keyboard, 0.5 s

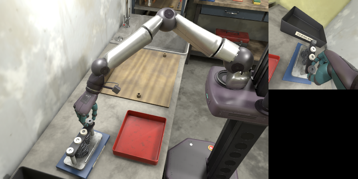R -179 707 561, 0 100 0, -59 0 -81, 17, tips 14 24 125, 15 67 125, 7 45 70, -10 41 62, -22 41 56. Base. Camera 1697, 1 68 73, 100 -1 0

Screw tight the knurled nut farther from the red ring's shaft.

> x11 thumb -18 11 0 index 17 -9 0
